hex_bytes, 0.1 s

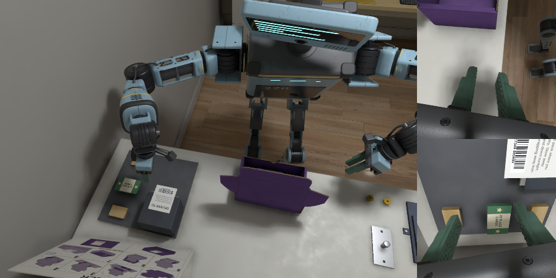R -274 857 452, -19 98 -2, -2 -2 -100, 70. L 405 864 439, -54 84 3, 33 17 93, 26. Base. Camera 1812, -6 83 55, 100 7 0

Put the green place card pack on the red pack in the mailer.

7118498508338178CE5D8800800800800800800C2E800800800
